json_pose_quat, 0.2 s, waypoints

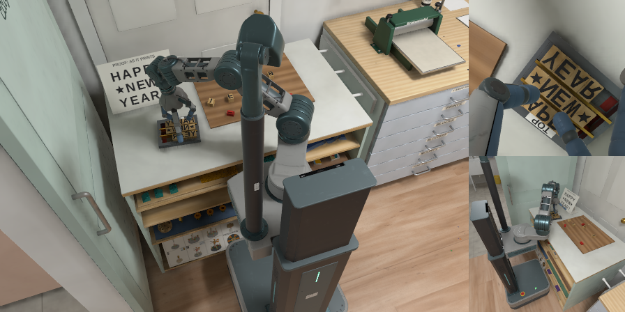R 498 275 76, -2 -16 -99, 24 96 -16, 30, tips 0 -25 157, 123 0 139, 0 24 157, -123 0 139. Base. Camera -624 350 1206, 60 -15 -78, -30 -95 -5
{"arm": {"position": [0.498, 0.275, 0.076], "rotation": [0.001, 0.119, 0.990, -0.080], "gripper": 0.030, "thumb": [0.000, -0.025, 0.157], "index": [0.123, 0.000, 0.139], "middle": [0.000, 0.024, 0.157], "ring": [-0.123, 0.000, 0.139]}, "base": [0.000, 0.000, 0.000]}

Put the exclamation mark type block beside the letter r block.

{"arm": {"position": [0.533, 0.229, 0.080], "rotation": [0.002, 0.172, 0.985, -0.021], "thumb": [0.000, -0.025, 0.158], "index": [0.124, 0.000, 0.138]}}
